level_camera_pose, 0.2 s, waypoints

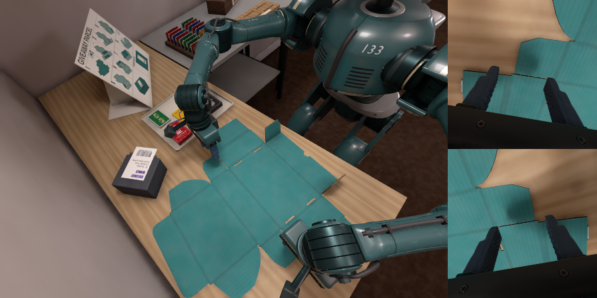R -110 548 365, 5 100 -7, -58 8 81, 59. L 106 550 62, -5 100 7, -58 -8 81, 60. Base. Camera 617, -10 83 55, 99 12 0
R472637341505600493442508581059 L526638266495600507442492581060 B500500500

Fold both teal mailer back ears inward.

R478641364504600493442508581059 L548641265495600507442492581060 B499500500
